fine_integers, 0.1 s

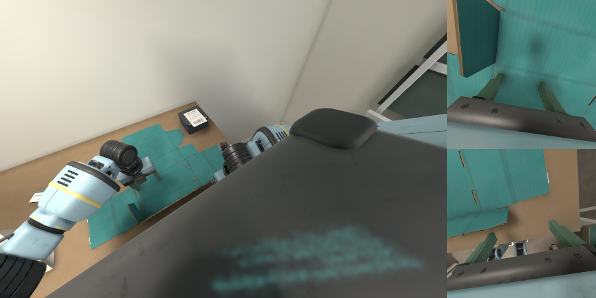R 316 -202 52, 21 -1 -98, -3 -100 1, 110. L 514 58 15, 0 0 -100, -4 -100 0, 74. Base. Camera 125 -43 586, 48 -35 -80, -59 -81 0
31585,-20198,5198,31149,-513,3318,11000,51375,5766,1483,-31405,610,-40,7404,0,0,0

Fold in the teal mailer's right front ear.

31807,-20235,5097,31154,-514,3299,11000,51334,5832,520,-31364,568,10,7478,5,-7,0
